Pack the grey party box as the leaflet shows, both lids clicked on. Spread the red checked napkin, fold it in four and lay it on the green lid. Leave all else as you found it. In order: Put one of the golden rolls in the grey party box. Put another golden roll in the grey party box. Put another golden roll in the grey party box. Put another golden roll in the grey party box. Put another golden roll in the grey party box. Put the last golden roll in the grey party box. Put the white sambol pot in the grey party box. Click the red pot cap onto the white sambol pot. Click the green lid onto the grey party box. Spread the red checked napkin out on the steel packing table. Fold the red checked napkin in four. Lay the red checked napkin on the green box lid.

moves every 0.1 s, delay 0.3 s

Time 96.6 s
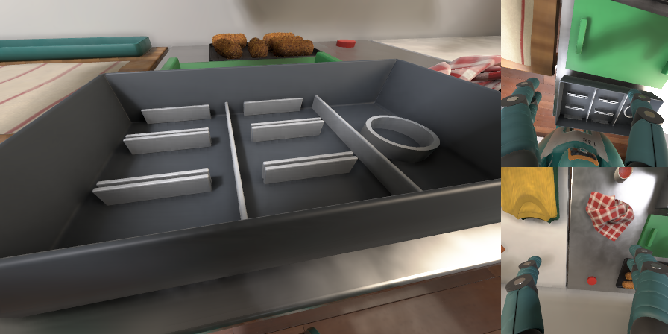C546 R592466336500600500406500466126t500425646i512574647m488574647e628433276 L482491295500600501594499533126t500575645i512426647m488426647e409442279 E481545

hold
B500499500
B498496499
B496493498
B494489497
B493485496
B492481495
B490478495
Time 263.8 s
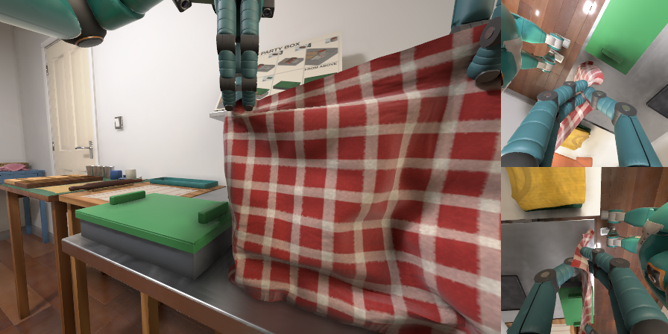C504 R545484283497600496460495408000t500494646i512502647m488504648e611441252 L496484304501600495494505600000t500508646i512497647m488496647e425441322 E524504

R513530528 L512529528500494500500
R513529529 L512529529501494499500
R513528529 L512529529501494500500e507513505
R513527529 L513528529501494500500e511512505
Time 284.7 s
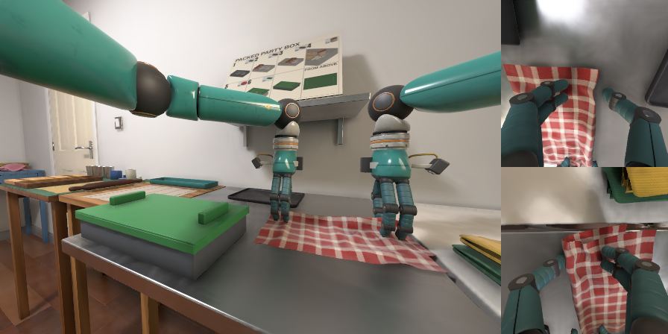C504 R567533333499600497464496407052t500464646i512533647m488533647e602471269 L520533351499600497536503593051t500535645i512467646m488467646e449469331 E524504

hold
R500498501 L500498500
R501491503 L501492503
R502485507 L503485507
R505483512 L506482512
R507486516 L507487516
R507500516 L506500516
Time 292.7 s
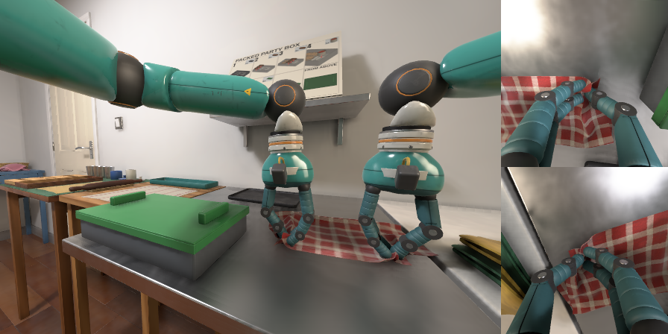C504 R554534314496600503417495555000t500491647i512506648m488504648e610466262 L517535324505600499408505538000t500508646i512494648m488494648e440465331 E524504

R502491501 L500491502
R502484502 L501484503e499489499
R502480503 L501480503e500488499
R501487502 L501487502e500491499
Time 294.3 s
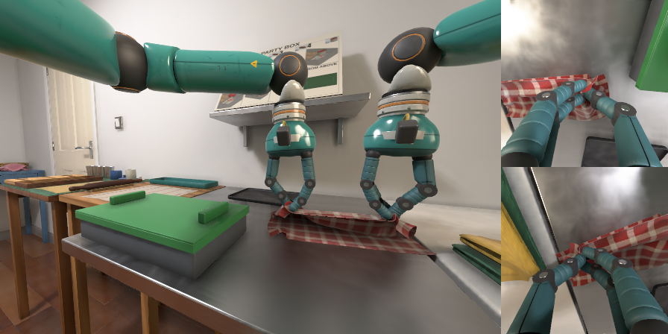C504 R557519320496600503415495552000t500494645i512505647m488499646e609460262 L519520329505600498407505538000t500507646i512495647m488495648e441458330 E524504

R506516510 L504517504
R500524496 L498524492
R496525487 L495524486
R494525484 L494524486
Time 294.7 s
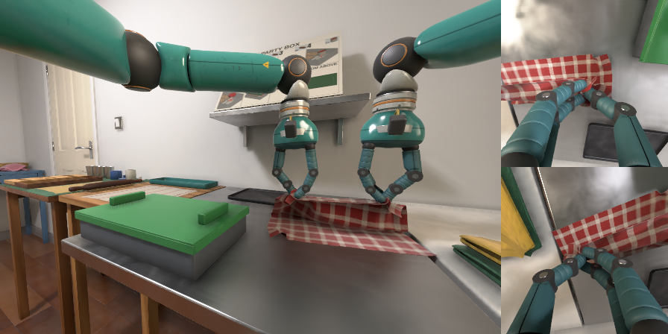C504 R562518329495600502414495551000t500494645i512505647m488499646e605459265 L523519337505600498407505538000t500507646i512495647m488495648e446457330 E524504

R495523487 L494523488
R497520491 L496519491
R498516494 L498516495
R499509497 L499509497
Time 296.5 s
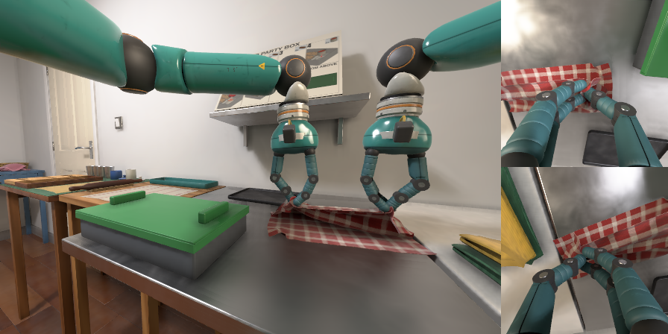C504 R561518326495600503414495551000t500494645i512505647m488499646e607459264 L522518334505600498407505538000t500507646i512495647m488495648e444458330 E524504

R509485524 L509487526
R508492523 L508493523
R506497519 L506497519500500500500
R504499511 L503500511
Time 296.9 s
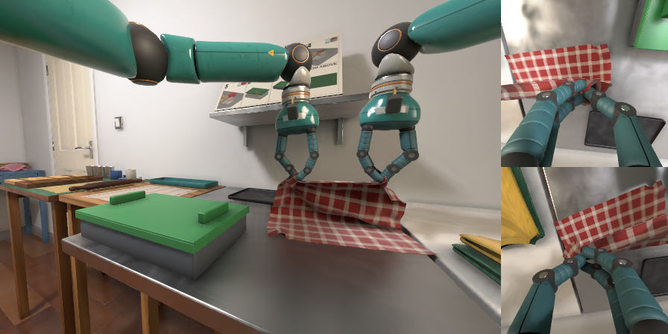C504 R564507334495600503414495551000t500494645i512505647m488499646e602455267 L526508343505600498408505538000t500507646i512495647m488495648e449455329 E524504

L501500504
hold
L500500500
hold
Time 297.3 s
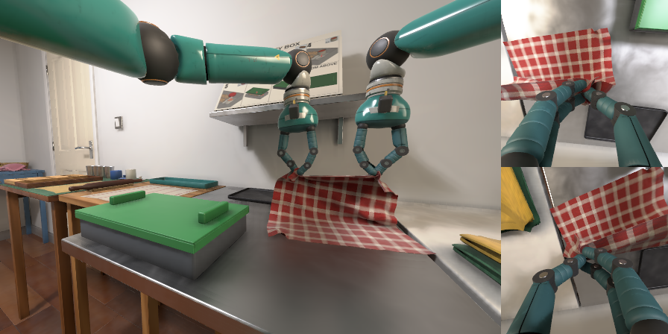C504 R566506341495600502414495551000t500494645i512505647m488499646e596455271 L528507350505600498408505538000t500507646i512495647m488495648e454455329 E524504

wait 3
R501497503502500499500 L500500501
R502492505505500498500 L501500502
R503489507507500497500 L502500503
R503489507507500497500 L502500504
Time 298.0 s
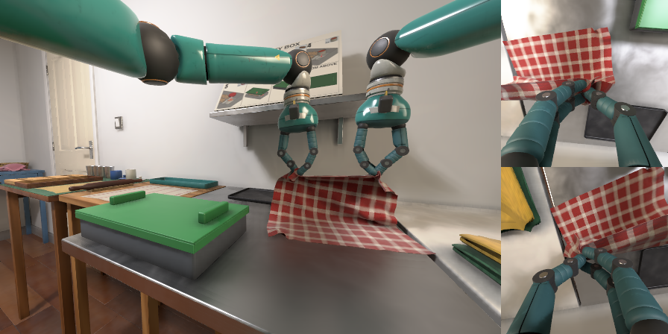C504 R566506341496600503414495551000t500494645i512505647m488499646e596455271 L528507350505600498408505538000t500507646i512495647m488495648e454455329 E524504

R503490506507500497500e502491497 L501500504
R503491506506500497500e502491496 L501500503
R502494503
hold
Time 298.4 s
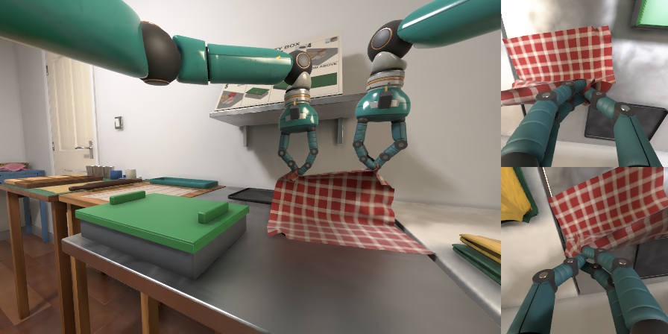C504 R567502344499599511414494550000t500494645i512505647m488499646e597453270 L529507351505600498408505538000t500507646i512495647m488495648e455455329 E524504

hold
R500500500501500500500
hold
R500500500500500500500
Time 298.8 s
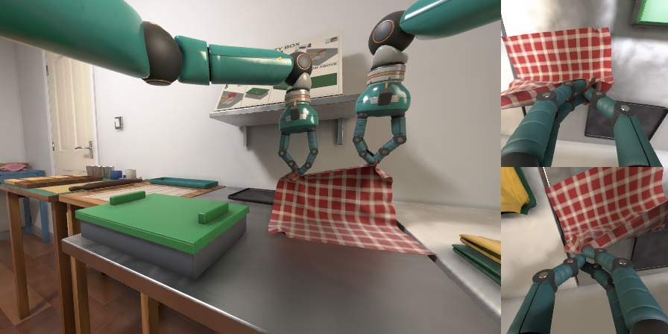C504 R568500345502599517414493550000t500494645i512505647m488499646e598451269 L529507352505600498408505538000t500507646i512495647m488495648e456455329 E524504

hold
hold
hold
hold
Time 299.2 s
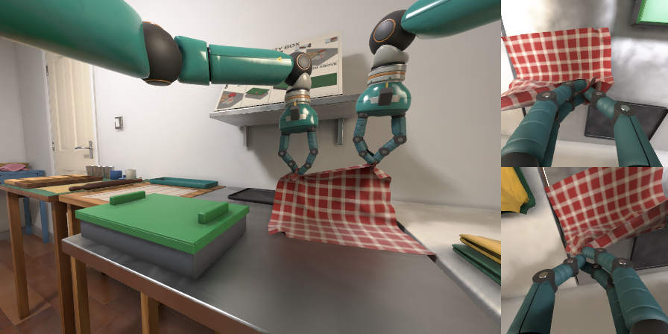C504 R568499345502598517414493550000t500494645i512505647m488499646e598451268 L529507352505600498408505538000t500507646i512495647m488495648e455455329 E524504

R502507506503500499500 L503503506503500498500
R505514512505500497500 L506507513507500497500
R508521516507500496500 L508511519510500496500
R508523517509500496500 L509513520511500495500
R508525516509500497500 L507517517509500496500
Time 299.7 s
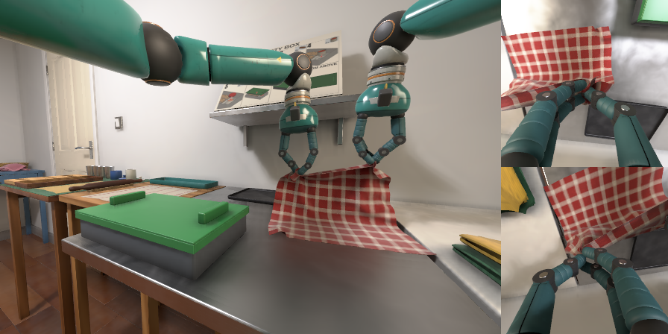C504 R568500346502598519414492550000t500494645i512505647m488499646e598451268 L529507353506600500408506538000t500507646i512495647m488495648e455455329 E524504

R507525514507500497500 L505520512507500497500
R504526508504500498500 L502523504
R501526502e502510500 L498522495500500500500e495505501
R496522491498500501500e504506498 L494516486498500501500e493502501
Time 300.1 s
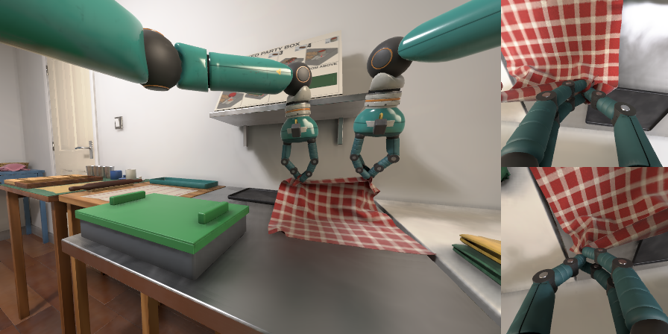C504 R572510353507595530413491549000t500494645i512505647m488499646e599457269 L533513361512598514408505539000t500507646i512495647m488495648e455458329 E524504

R492514481495500502500 L492508478496500501500
R491508474492500503500 L490504474495500502500
R489504472491500504500 L489502474495500502500
R489503471491500504500 L490502474495500502500
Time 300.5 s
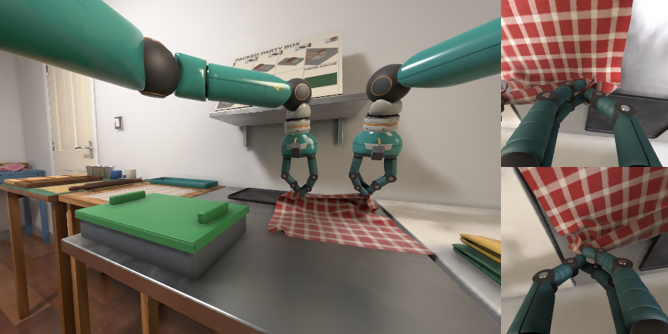C504 R572520354508594532413491549000t500494645i512505647m488499646e600461269 L532522360512598515408505539000t500507646i512495647m488495648e453460330 E524504

R489503471491500504500 L490503474495500502500
R489503472491500504500 L491505475496500502500
R489505473492500504500e505499496 L491507478496500502500
R490508477493500503500e505499495 L492510481496500502500
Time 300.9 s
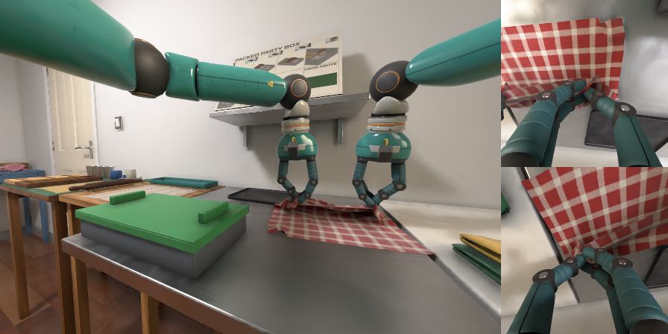C504 R567523342504598521414493550000t500494645i512505647m488499646e603461267 L528523348510599509408506539000t500507646i512495647m488495648e449460330 E524504

R492512481494500503500 L493512484496500502500
R494514484495500502500 L495514487497500501500
R494516487497500502500 L496514489497500501500
R495515489498500501500 L496514490
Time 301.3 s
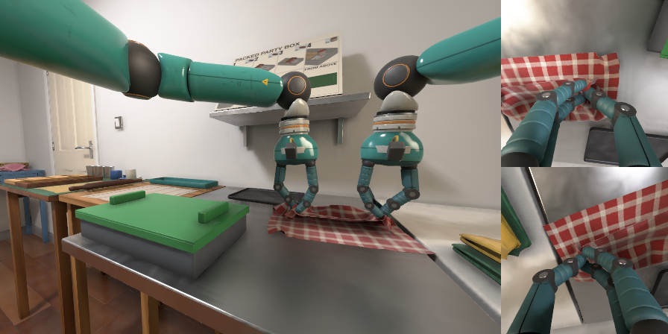C504 R563525331499600509414494550000t500494645i512505647m488499646e606461265 L524526339507600503408506538000t500507646i512495647m488495648e446461330 E524504

R496513491498500501500 L496512492498500501500
R498508495 L497507495
R499503498
hold
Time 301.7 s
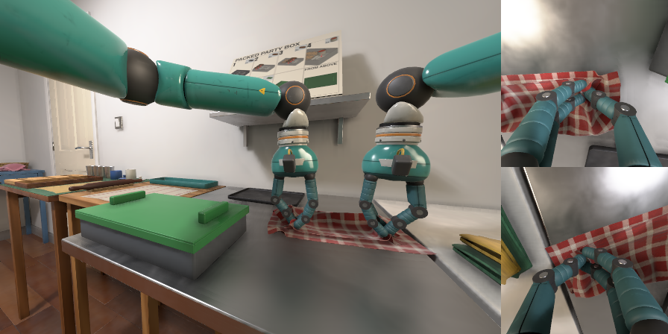C504 R560532324496600504414495551000t500494645i512505647m488499646e608465264 L522532333506600499408506538000t500507646i512495647m488495648e445464331 E524504

hold
R500501499m500494497 L500501500
R499501498t500501498i500499498m500503499 Lt500497497i500502497m500502497
R499501496t500487500i500513499m500513500 L499501501t500512499i500487499m500487499
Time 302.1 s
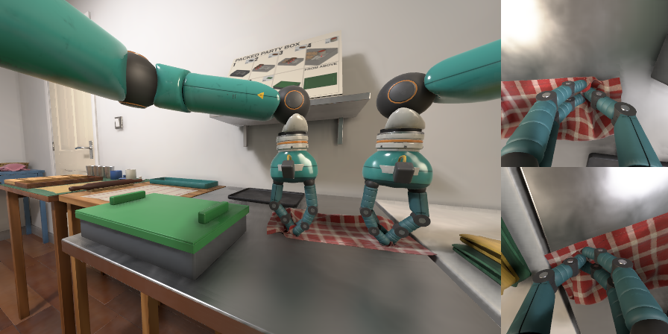C504 R560534323496600503414495551000t500494645i512505647m488499646e608466263 L521534332505600498408506538000t500507646i512495647m488495648e444465331 E524504

R500500496t500477500i500518499m500525501 L498501501t500522500i500482499m500479499
R502500497t500478501i500521500m500522501 L497500502t500524500i500478500m500479500
R502500498t500484501i500517501m500521501 L497500501t500515500i500483500m500483500
R502500499t500490500 L497500501t500509500
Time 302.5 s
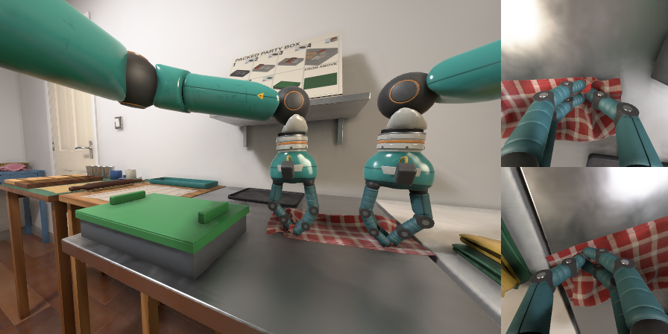C504 R559534322496600503414495551001t500489645i512509646m488505645e608466263 L521534332505600498408506538003t500511645i512491646m488491646e444465331 E524504

R502500499t500492500i500505500 L497500501t500502500i500495500
R503501499 L497500501
R503501499 L498500501
R502500499 L498500501
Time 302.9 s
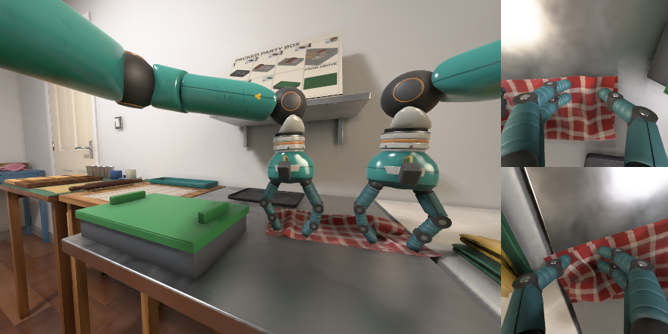C504 R560534321496600503414495551042t500469645i512528647m488528647e609466262 L520534333505600498408506538043t500531645i512471646m488471646e443465331 E524504

R502500499t500499501 L497500502
R502500499t500500501 L497500502
R502501498t500501501 L497500501
R502501498t500502500 L497500501
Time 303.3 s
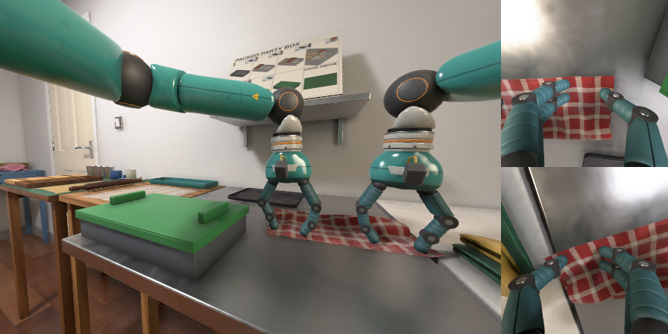C504 R561534321496600503414495551046t500466645i512529647m488529647e610466262 L519534333505600498408506538043t500531645i512471646m488470646e442465331 E524504

R502501499t500502500 L498500501
R502501499 L498500501
R502500499 L498500501
R502496499 L498496501
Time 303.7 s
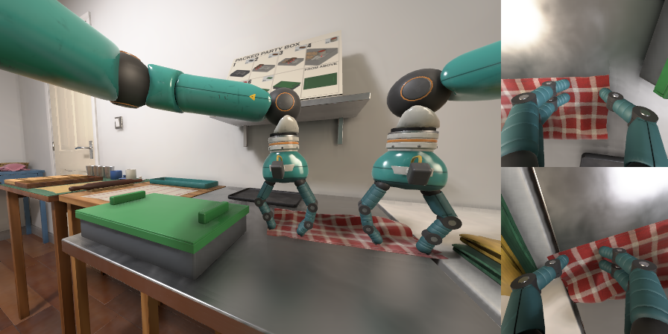C504 R562534320496600503414495551044t500468646i512529647m488529647e611466261 L517534334505600498408506538043t500531645i512471646m488470646e441465331 E524504

R501490500 L500490501
R500482503 L501482502
R501478506500499500500 L502479505501500500500
R502482513501496499500 L506483511502498499500
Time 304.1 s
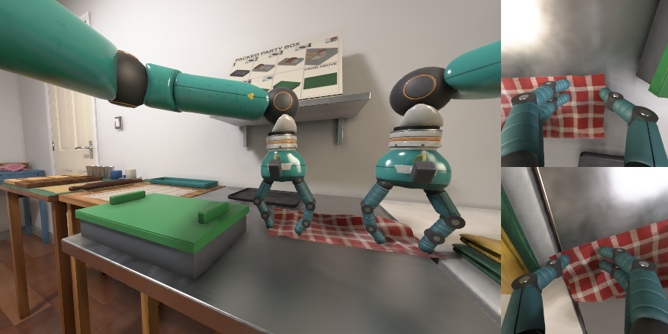C504 R563533320496600503414495551043t500469646i512529647m488529647e611466260 L517533334505600498408506538043t500531645i512471646m488470646e440465330 E524504

R503490520503493498500t500501500e491493508 L511489517503497499500
R505496528504491498500 L515495523504496498500
R506499533504489497500 L518499527504496498500e516498500
R506503532504489497500 L518503528504496498500
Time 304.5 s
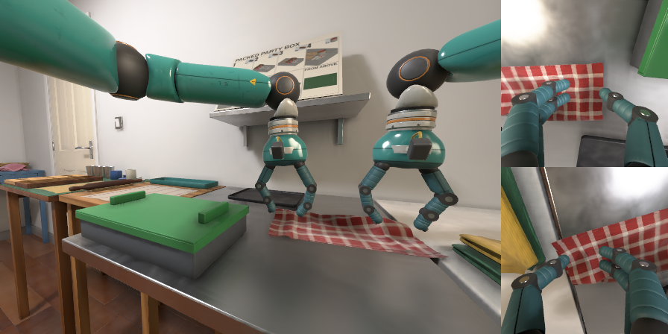C504 R563525324496600504412495547043t500469646i512529647m488529647e610462261 L518526337506600500407506536043t500531645i512471646m488470646e440461330 E524504

R505505529504491498500 L515505525504497498500
R505508522503495499500 L511509519503498498500
R504512515 L507512513
R504514510501499499500 L504513510
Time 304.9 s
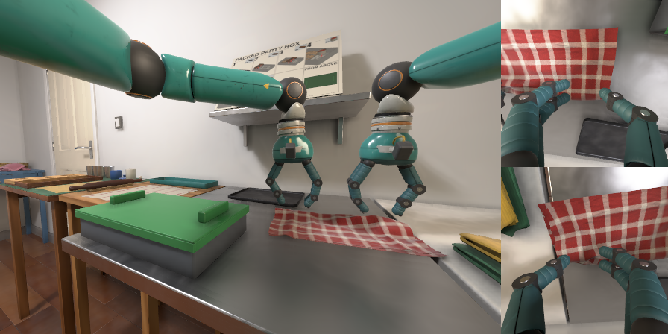C504 R566525337499600509406496533043t500470646i512529647m488529647e604462267 L526525349508599506405506532043t500531645i512470646m488470646e447461330 E524504

R504513508 L503513509
R503511507500500500500 L503512507
R502510506 L503510505
R502506503 L501505503
